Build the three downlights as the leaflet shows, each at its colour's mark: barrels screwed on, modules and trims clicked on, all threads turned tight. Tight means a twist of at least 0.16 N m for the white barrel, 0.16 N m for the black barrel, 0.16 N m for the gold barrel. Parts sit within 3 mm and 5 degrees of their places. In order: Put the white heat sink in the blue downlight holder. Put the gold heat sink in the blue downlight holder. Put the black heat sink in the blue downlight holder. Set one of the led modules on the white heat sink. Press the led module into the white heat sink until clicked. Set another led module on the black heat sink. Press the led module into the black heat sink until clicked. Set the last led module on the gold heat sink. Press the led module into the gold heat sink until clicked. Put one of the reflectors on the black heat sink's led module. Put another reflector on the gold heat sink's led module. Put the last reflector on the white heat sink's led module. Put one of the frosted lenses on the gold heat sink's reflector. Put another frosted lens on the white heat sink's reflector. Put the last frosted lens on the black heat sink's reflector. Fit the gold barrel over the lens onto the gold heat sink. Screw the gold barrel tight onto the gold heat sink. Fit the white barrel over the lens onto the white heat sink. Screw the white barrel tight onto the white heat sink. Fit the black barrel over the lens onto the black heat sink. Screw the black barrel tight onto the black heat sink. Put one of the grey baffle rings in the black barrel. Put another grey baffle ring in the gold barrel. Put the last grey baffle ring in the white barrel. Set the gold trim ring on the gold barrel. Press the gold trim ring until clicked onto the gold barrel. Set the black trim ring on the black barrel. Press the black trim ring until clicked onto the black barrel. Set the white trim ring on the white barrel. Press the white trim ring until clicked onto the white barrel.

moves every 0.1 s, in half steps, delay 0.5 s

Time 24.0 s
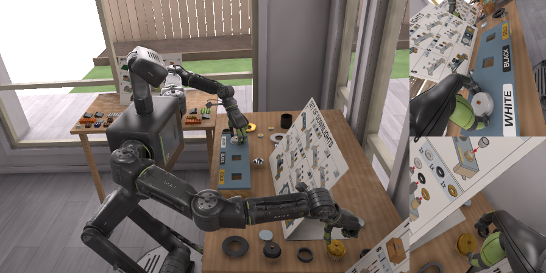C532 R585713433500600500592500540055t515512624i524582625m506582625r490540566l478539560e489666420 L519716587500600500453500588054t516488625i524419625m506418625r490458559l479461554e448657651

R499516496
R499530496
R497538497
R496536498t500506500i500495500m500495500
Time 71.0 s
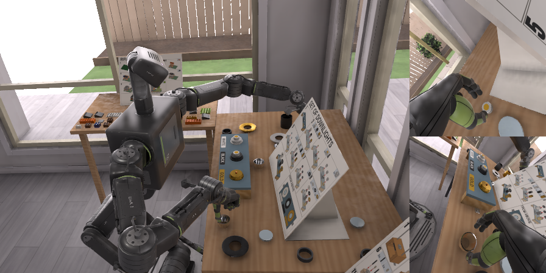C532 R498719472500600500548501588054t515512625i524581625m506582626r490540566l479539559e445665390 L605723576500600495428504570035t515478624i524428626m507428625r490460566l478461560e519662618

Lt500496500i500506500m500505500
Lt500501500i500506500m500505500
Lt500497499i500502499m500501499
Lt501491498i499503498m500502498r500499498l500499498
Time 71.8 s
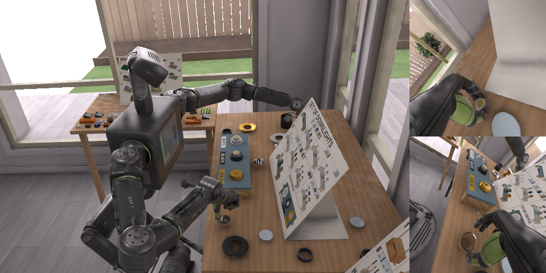C532 R498719472500600500548501588054t515512625i524581625m506582626r490540566l479539559e445665390 L605732576500600495428504570023t515475625i524437626m507437626r490460566l478461560e519667617

L478464506t501489497r500500497l500500498
L461466510r500500497l500500498
L449470515500502500500e467476544
L442474518500504500500r500499497l500499498
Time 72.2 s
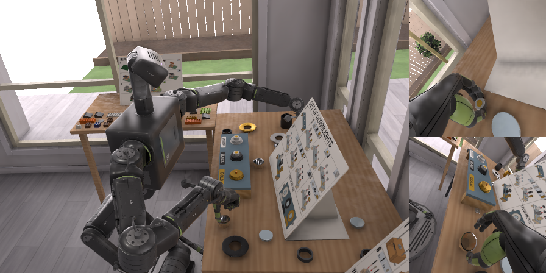C532 R498719472500600500548501588054t515512625i524581625m506582626r490540566l479539559e445665390 L605732576499600495428503570021t515472624i524436625m506436625r490460563l479460557e519666617

L430478520500506500500
L417478524500508500500
L403476528501510502500t500488497r500499499l500499498
L394476531503514500500
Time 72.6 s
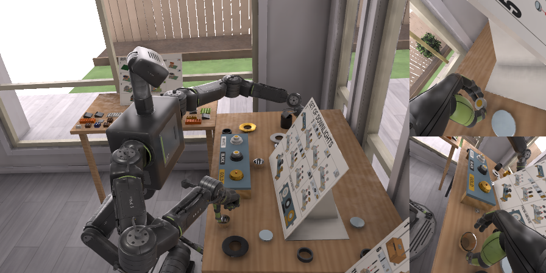C532 R498719472500600500548501588054t515512625i524581625m506582626r490540566l479539559e445665390 L599725578500600495428504570021t515472624i524437625m506436625r490460560l479460554e513662625

L395478522503514500500
L397478510503516500500r499499499
L391474493503518500500
L382472480506522500500
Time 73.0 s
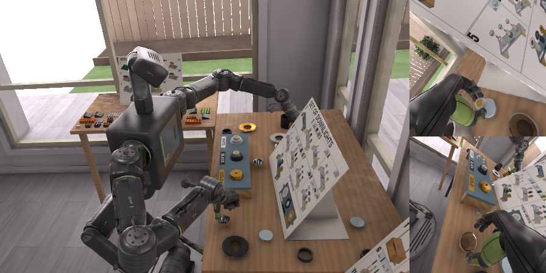C532 R498719472500600500548501588054t515512625i524581625m506582626r490540566l479539559e445665390 L584721582500600495432504573021t515472624i524437625m506436625r490459557l478459552e499659637

L382468459506524500500
L389468442504526502500
L401468425501528502500
L414470410501530502500
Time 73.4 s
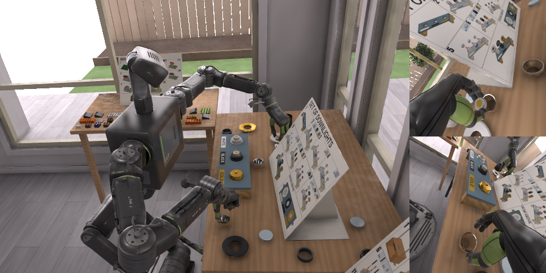C532 R498719472500600500548501588054t515512625i524581625m506582626r490540566l479539559e445665390 L561716586500600497440503580021t514472624i524437625m506436625r490458556l478458551e482658646

L427470400501530502500
L440472393501528502500
L453476390498526501500
Re500502500 L463480390498526501500e604486449
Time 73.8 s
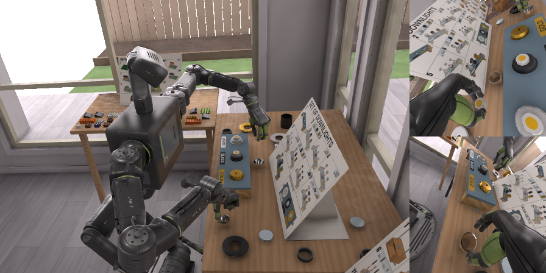C532 R498719472500600500548501588054t515512625i524581625m506582626r490540566l479539559e445665390 L537710577501600500455500589021t514472624i524437625m506436625r490458556l478458551e472657649

L466484384500526500500e617478431
L470488383500524500500e617478415
L471502393498518501500e598484415
L476514415499512498500e573494426
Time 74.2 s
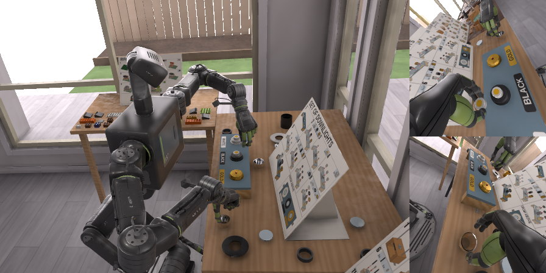C532 R498719472500600500548501588054t515512625i524581625m506582626r490540566l479539559e445665390 L522704555500600501475499597021t514472624i524437625m506436625r489458556l478458551e487657644

L485526449499508498500
L492530478
L496518495
L498506501
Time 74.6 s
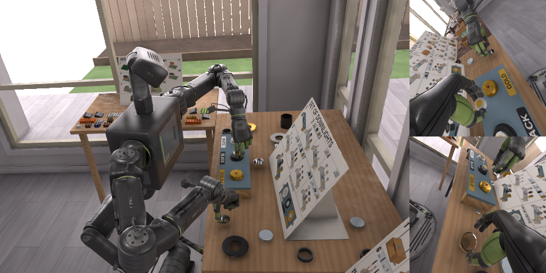C532 R498719472500600500548501588054t515512625i524581625m506582626r490540566l479539559e445665390 L515701531499600501494499600021t514472624i524437625m506436625r489458556l478458551e511653627

hold
L500498500
hold
L498500504498500501500
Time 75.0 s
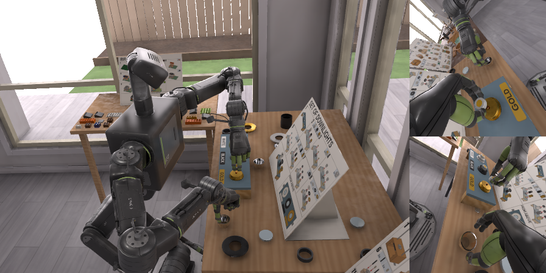C532 R498719472500600500548500588054t515512625i524581625m506582626r490540566l479539559e445665390 L512707521500600501499499600021t514472624i524437625m506436625r489458556l478458551e517655620

L497500508495500504500
L497502508495500504500
L497502508495500504500t502488497r500499500
L498504504
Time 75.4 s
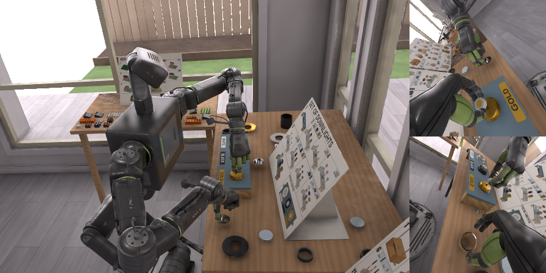C532 R498719472500600500548500588054t515512625i524581625m506582626r490540566l479539559e445665390 L513707521500600500498500600021t514472624i524437625m506436625r489458556l478458551e517655620

L498506501
L498506501
L498506501
L498506501
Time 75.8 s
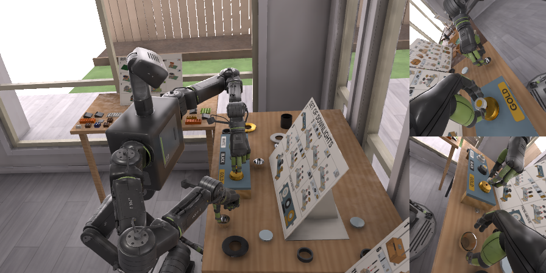C532 R498719472500600500548500588054t515512625i524581625m506582626r490540566l479539559e445665390 L512708522498600498498502600021t514472624i524437625m506436625r490458556l478458551e515656623

L497506500t501491498i499505499m500504499
L497504500t500497500i500502500m500501500
Lt500501500i500499500m500499500
Lt500503500i500497500m500497500
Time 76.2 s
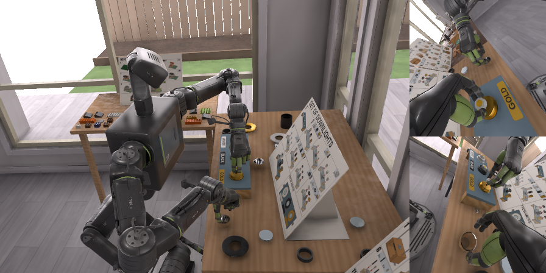C532 R498719472500600500548500588054t515512625i524581625m506582626r490540566l479539559e445665390 L512709522497600497498503600021t515472624i524437625m506436625r490457556l478458551e515657623

Lt500504500i500495500m500496500
hold
Lt500501500i500496500m500497500r500501502l500501502
Lr500502504l500501503
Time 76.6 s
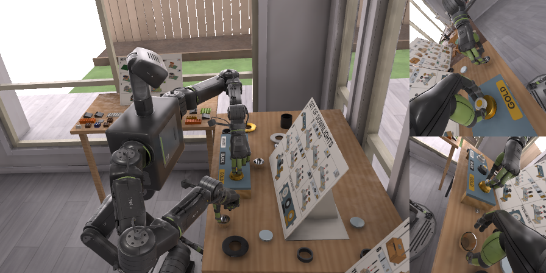C532 R498719472500600500548500588054t515512625i524581625m506582626r490540566l479539559e445665390 L512711522497600497498503600022t515473624i524436626m506435625r490457556l478458551e515657623

Lm500498500r500502507l501502506
Lr500500504l500501504
Lt500501500r500500504
Ll500500502
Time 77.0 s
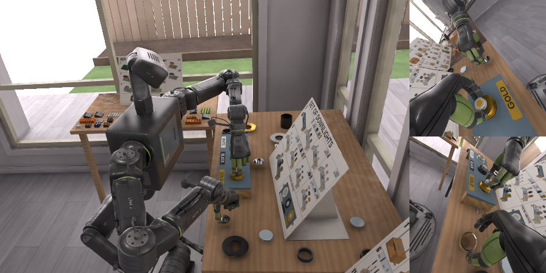C532 R498719472500600500548500588054t515512625i524581625m506582626r490540566l479539559e445665390 L512711522497600497498503600031t515477624i524432626m506432625r490457556l478458551e515657623

Lr500500502
Lr500500502
Ll501500501
L498500501r500501501l501500501
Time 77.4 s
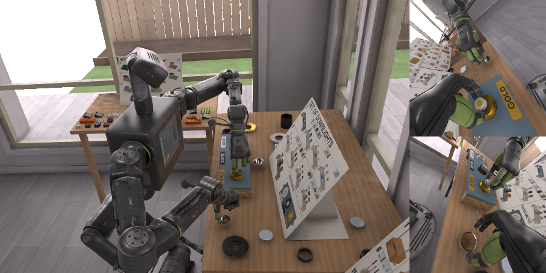C532 R498719472500600500548500588054t515512625i524581625m506582626r490540566l479539559e445665390 L512711522497600497498503600032t515477624i524430625m506429625r490459563l478460556e515657623

L497500503r500501501
Ll500500501
Ll500501501
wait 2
L498484501505500496500
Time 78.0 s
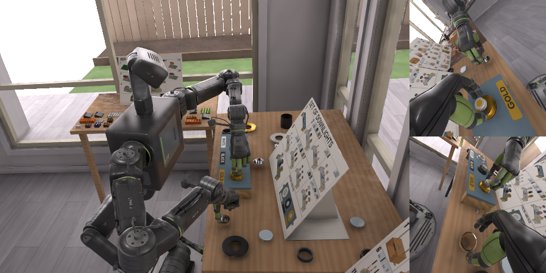C532 R498719472500600500548500588054t515512625i524581625m506582626r490540566l479539559e445665390 L512711522497600497498503600033t515477624i524430625m506429625r490459566l479460558e515658623

L498472504506500492500
L497474515
L499484530502500499500
L499500530
L500512521
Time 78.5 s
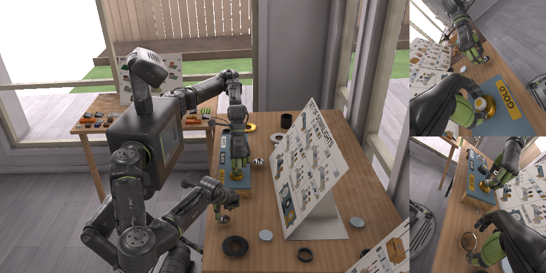C532 R498719472500600500548501588054t515512625i524581625m506582626r490540566l479539559e445665390 L512710523498600498498502600033t515477624i524430625m506429625r490460566l478461560e515657623

L501518510
L500518503
L500520503
L500524503i500497501m501499501
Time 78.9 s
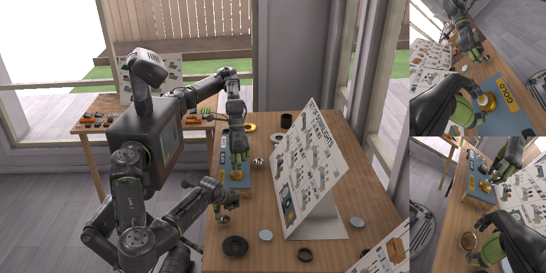C532 R498719472500600500548500588054t515512625i524581625m506582626r490540566l479539559e445665390 L513707527500600500498500600033t515477624i524430625m506429625r490460566l478461560e511656627

L500522503
Lm501499501
Li499496501m501498501
Li499495501
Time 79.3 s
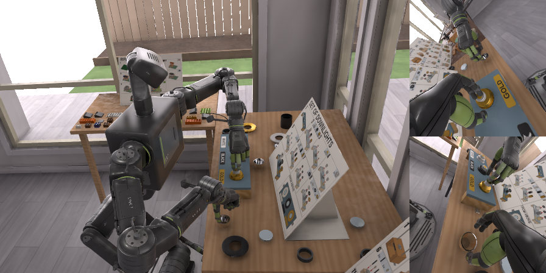C532 R498719472500600500548500588054t515512625i524581625m506582626r490540566l479539559e445665390 L512709528500600499498501600031t515477624i524432625m506430625r490460566l478461560e510657628

R500502500 Lm500497501
R500518503
R500534503t500505500i500495500m500494500 Li500495502
R500540503 Li500494502m500497502
R500532500i500495500m500494500
R500518500t500504500i500495500m500494500 Lm501497502
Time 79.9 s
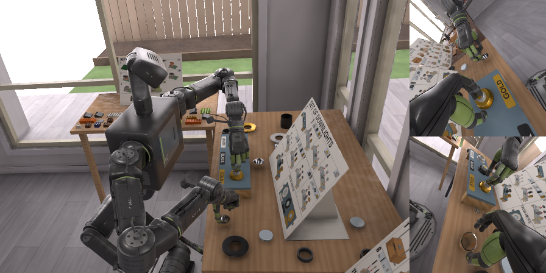C532 R498719472500600500548500588054t515512625i524581625m506582626r490540566l479539559e445665390 L512710528500600498498502600032t515477624i523431624m506430625r490460566l478461560e510658628

Rt500504500i500495500m500494500 Li501493502
Rt500500499i500495500m500499499 Lm501496502
Rt500503499i499499500m500498499
R502500499t501509498i499498499m500496498r500500499l500500499
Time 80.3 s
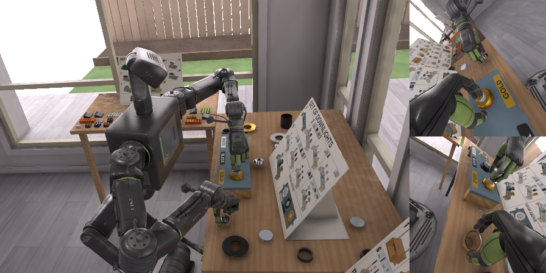C532 R498726473500600500548500588045t515516625i524577626m506576626r490540566l479539559e445669390 L512710528500600498498502600032t515477624i523431625m506430625r490460566l478461560e510658629

Rt501514498i499496499m500493498r500500497l500500497 Li501492501
Rt501515498i499494499 Lm500496501
Rt501513498m500493498r500500497
R500492500r500500497l501501498 L500510503t500510501i500480501m500484501
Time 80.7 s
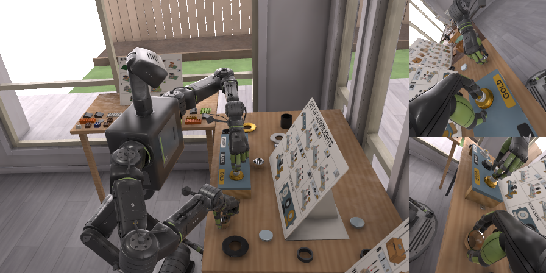C532 R498727473500600500548500588042t515516625i524573626m506574626r490540566l479539559e445669390 L512710528500600498498503600032t515477624i524431625m507430625r490460566l478461560e510657629

R500480500i500493499l501501498 L500496503t500510500i500478500m500482501
R501462504t500513498r500500497l501501498 L502484511i500477500m499482500
R504446510r500500497l500500498e514474501 L502476530503498500500i500492499m499493500e476484524
R505436527500502500500e533468508 L504474560502492499500i500506500m500504499
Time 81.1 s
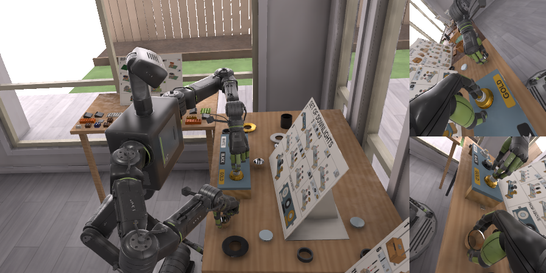C532 R498727473500600500548500588040t515518624i524574625m506573625r490540563l479539557e445669390 L512710528500600498498502600033t515477624i524430625m507429625r490460566l478461560e510657629

R508436546i499494499r500501498l500500498e550474512 L508476588500488500500i500511500m500508500
R511442567500504500500 L510480610500484500500
R518448585500504500500 L513482619500480500500m500503500
R523458599500504500500r500501499l500501499 L513484619501476502500
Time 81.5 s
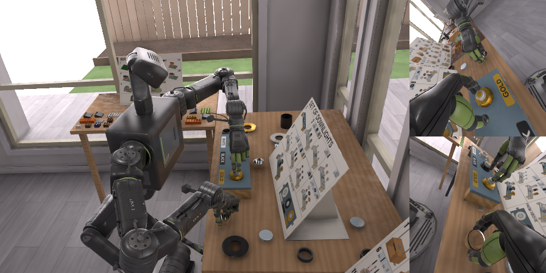C532 R498722473500600500548500588040t515518624i524573625m506573625r490540560l479540554e446666390 L513708530500600500498500600062t514487624i524408625m506411626r490460566l478461560e507656631

R525466611500506500500 L513488619501476502500
R527474617500506500500 L514488620501476502500
R525480618500506500500r499501499l500501499 L512488621500476500500
R524484619502508499500 L510488613500480500500
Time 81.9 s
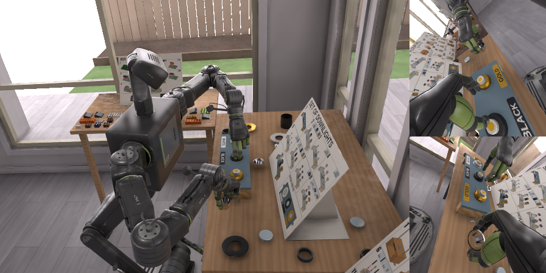C532 R500709484500600500549500587040t515518624i524573625m506573625r490541558l479540552e462661396 L515703550501600500488501599055t514487624i524418625m506418626r490460566l478461560e483658646

R525486621500508497500 L510488603501484502500e438512498
R525490618500506497500 L508490583501488502500e462512496
R525492618502504499500 L507494557
R523498609502504499500 L503496531
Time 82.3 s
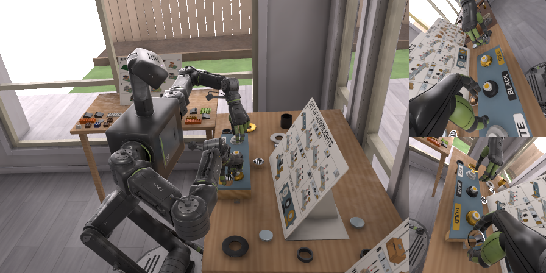C532 R506703509499600499553501585040t515518624i524573625m506573625r490541557l478541552e486658416 L519701576500600499470501595054t514487624i524418625m506418625r490460566l478461560e457660651

R521502595 L500496513
R515508569502502499500
R507516539
R505516515 L499498496
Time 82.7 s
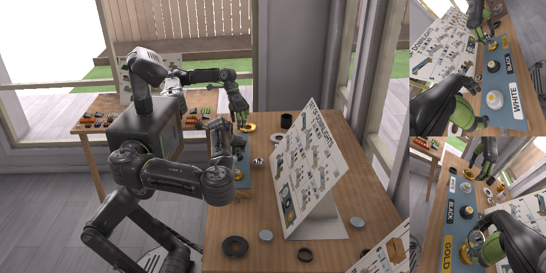C532 R511700535499600499557501582040t515518624i524573625m506573625r490542556l478542551e500655441 L521699597500600499459501591054t514487624i524418625m506418625r490460566l478461560e447662650

hold
R499500498502500499500
hold
hold
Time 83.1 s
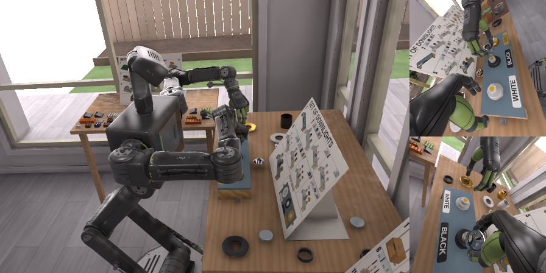C532 R515701554499600499558501581040t515518624i524573625m506573625r490542556l478542551e504656458 L521699600500600500459500591054t514487624i524418625m506418625r490460566l478461560e446663650

hold
hold
R499498496 L500498494
hold
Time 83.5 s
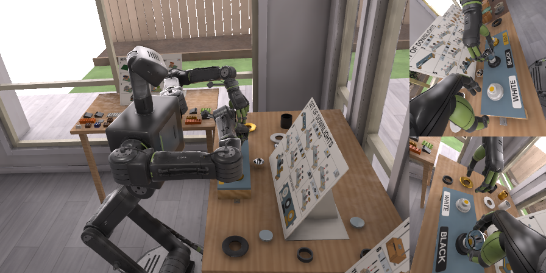C532 R516703555499600500559500581040t515518624i524573625m506573625r490542556l478542551e504657458 L521699600500600500459500591054t514487624i524418625m506418625r490460566l478461560e446662650

hold
hold
R500500500
R503504500
R502506499
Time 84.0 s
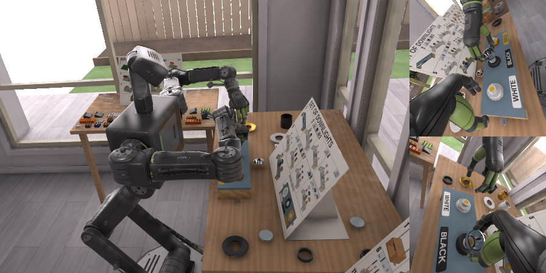C532 R516703555499600500558500581040t515518624i524573625m506573625r490542556l478542551e504657458 L521699599500600500459500591054t514487624i524418625m506418625r490460566l478461560e447662650

R500506497
R499508498
R499510498
R499508498
R499508498e501496504
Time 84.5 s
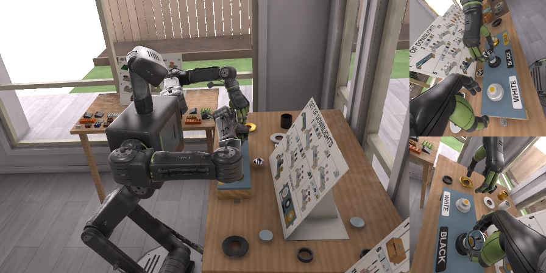C532 R516704555499600500558500581040t515518624i524573625m506573625r490542556l478542551e504657458 L521699599500600500459500591054t514487624i524418625m506418625r490460566l478461560e447662650

R499508498e501496504
R499508498e500502503
R499506498t500506499i500497499m500497499e501504504
Rt500501500i500499500m500499500e503504503 Le497494500
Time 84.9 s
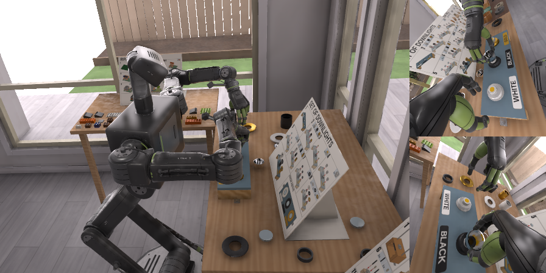C532 R516706555499600500558500581040t515518624i524573625m506573625r490542556l478542551e504659458 L521699599500600500459500591054t514487624i524418625m506418625r490460566l478461560e447662650

R499500498t500498500i500502500m500502500
Rt500496500i500505500m500504500
Rt500495500i500507500m500507500r500499502l500499501
Rt500496500r501497503l501498505
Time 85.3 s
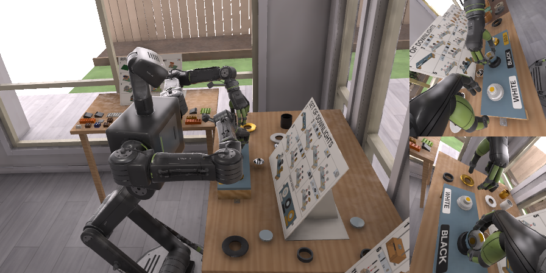C532 R516708555499600500558500581040t515518624i524573625m506573625r490542556l478542551e504658458 L521699599500600500459500591054t514487624i524418625m506418625r490460566l478461560e447663650

Rt500499500i500502500m500503500r500499506l500499503
Rl501498506
Rr500499503
Rr500500502
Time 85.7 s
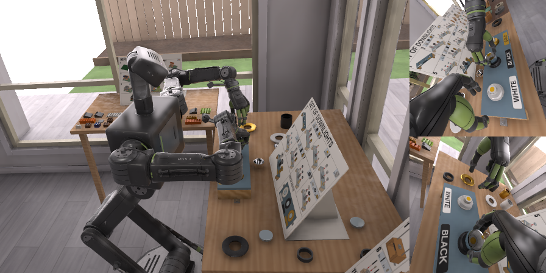C532 R516708555499600500558500581047t515515624i524577625m506576625r490542556l478542551e504659458 L521699599500600500459500591054t514487624i524418625m506418625r490460566l478461560e447663650

Rr500500502l500500502
Rr500500502
Rr500500502
R500490497t500499500i500501500m500501500r500500502
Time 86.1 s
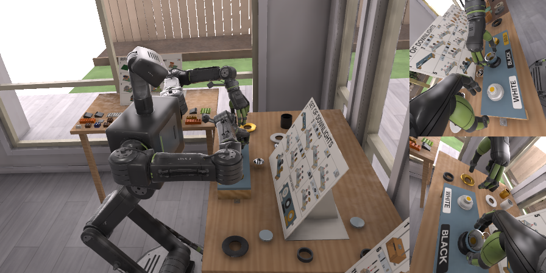C532 R516708555499600500558500581053t515513624i524580625m506581625r490540562l478540556e504659458 L521699599500600500459500591054t514487624i524418625m506418625r490460566l478461560e447663650

R500476497
R514472498
R537478500500498500500
R564494503500492500500
R586512505500488500500
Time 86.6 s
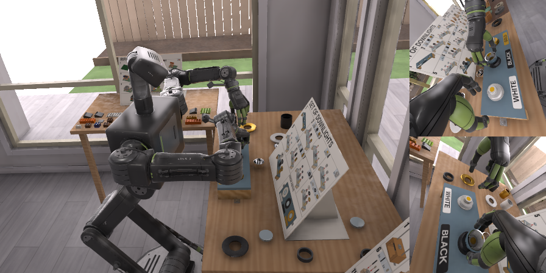C532 R516708555499600500558500581053t515513624i524580625m506581625r490540565l478539559e504659458 L521699599500600500459500591054t514487624i524418625m506418625r490460566l478461560e447663650

R586534505500486500500
R568554502500486500500
R543562500502490499500
R518556500502494499500
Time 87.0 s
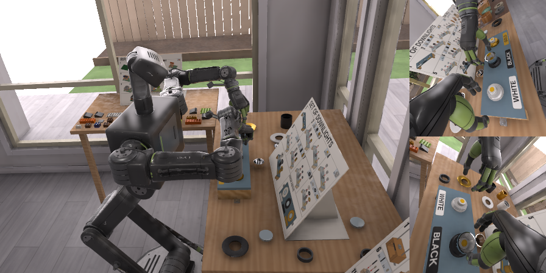C532 R524704556499600500556501583054t515512624i524581625m506581625r490540566l478539559e504657459 L521699599500600500459500591054t514487624i524418625m506418625r490460566l478461560e447663650

R504536499
R499514498e501502507
hold
hold
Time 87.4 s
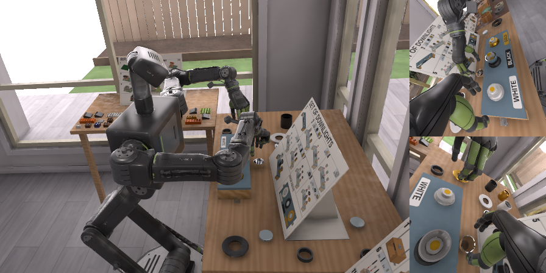C532 R539714557499600500549501587054t515512624i524581625m506581625r490540566l478539559e504665464 L522699599500600500459500591054t514487624i524418625m506418625r490460566l478461560e447663650

hold
hold
R500516497
R502534496t500506500i500495500m500495500
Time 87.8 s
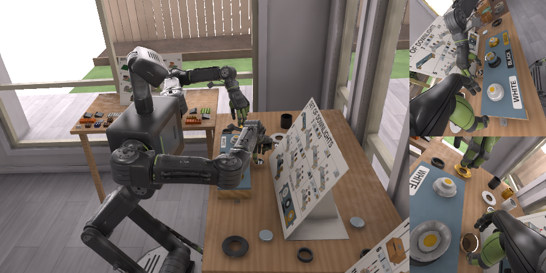C532 R540719557499600500548501588054t515512624i524581625m506581625r490540566l478539559e503667464 L521699599500600500459500591054t514487624i524418625m506418625r490460566l478461560e447663650

R502540496
R499532498i500495500m500495500
R499518498t500504500i500495500m500495500
Rt500504500i500495500m500495500
R497498497t500499500i499500500m500495500
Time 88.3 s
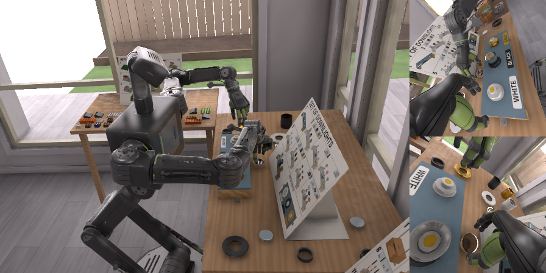C532 R541722557499600500548501588054t515512624i524581625m506581625r490540566l478539559e503670464 L521699599500600500459500591054t514487624i524418625m506418625r490460566l478461560e447663650

Rt501503500i499499500m500499500
Rt501508499i499497499m500498499r500501498l501500499
Rt501515498i500493499m500496498r500500497l501500497
R499496498m500495498 L502498499
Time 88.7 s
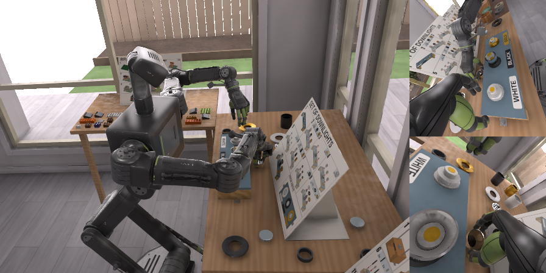C532 R541728556499600500548500588042t515518624i524575625m506575625r490540566l478539559e503672464 L522699599500600500459500591054t514487624i524418625m506418625r490460566l478461560e447663650

R499484498i499492499m500493498r500500497 L513504494500498500500
R499470496r500500497l501500498 L529512488500494500500
R496454480500502500500t501513498l501500498 L550520481502482499500
R493444458500506500500r500500497l500500498 L570528474502468499500
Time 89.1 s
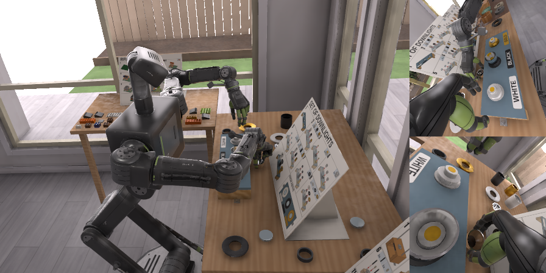C532 R541728556499600500548501588041t515518624i524574625m506574625r490540565l479539559e503672464 L521699599500600500459500591054t514487624i524418625m506418625r490460566l478461560e447663650

R488440428500510500500m500494499l500500498e498460433 L588536467500452500500
R484440408500514500500e491460416 L596540464500440500500
R485450410500516500500r500501497l500501498e483470417 L599542465502436499500
R484464424500514500500e483474435 L599540465502436496500
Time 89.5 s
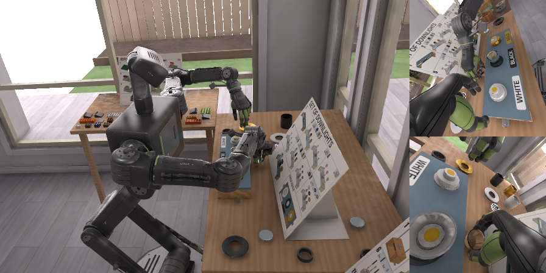C532 R541724556499600500548501588040t515519624i524574625m506573625r490540562l479539556e503670462 L526701598500600500456500590054t514487624i524418625m506418625r490460566l478461560e452661651

R476472447498512501500e486480454 L590538467500446494500e550504488
R460478466498510501500e488486465 L580532470499458496500e581502472
R437470473500512500500r499501499l500501499e487478466 L561522479502474499500
R419468467500514500500 L542514485502488499500
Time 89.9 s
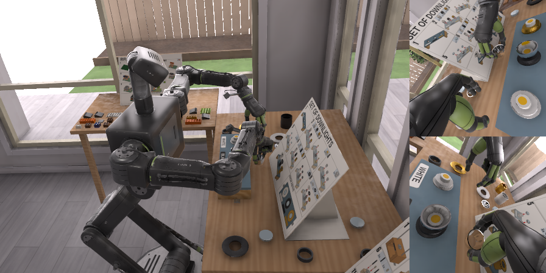C532 R538711540500600500555500583040t515519624i524574625m506573625r490540559l479539553e501662445 L545709591498600500427499568054t514487624i524418625m506418625r490460566l478461560e469658650

R415474465498512501500 L516506491
R424482470498508501500r500502499 L503498495
R449498481
R472510489501502502500
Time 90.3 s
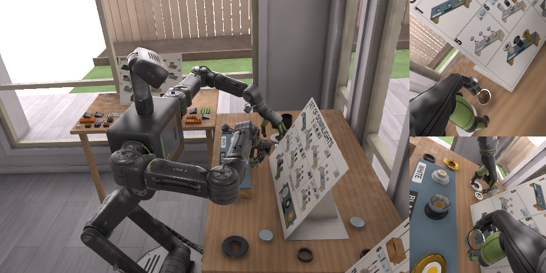C532 R532705530500600500562500578040t515519624i524574625m506573625r490541557l479540552e498658435 L564718585499600500408500540054t514487624i524418625m506418625r490460566l478461560e486658644

R488512495
hold
R497498500
hold
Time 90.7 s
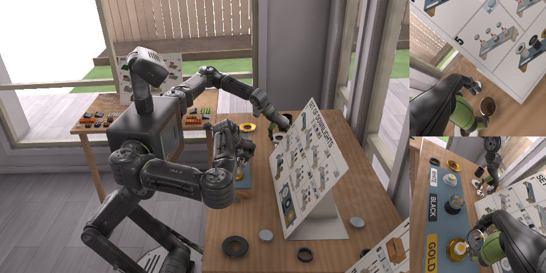C532 R516701523500600500568500573040t515519624i524574625m506573625r490542556l478541551e494655428 L567719583500600500407500537054t514487624i524418625m506418625r490460566l478461560e489659643

hold
hold
L497496500
hold
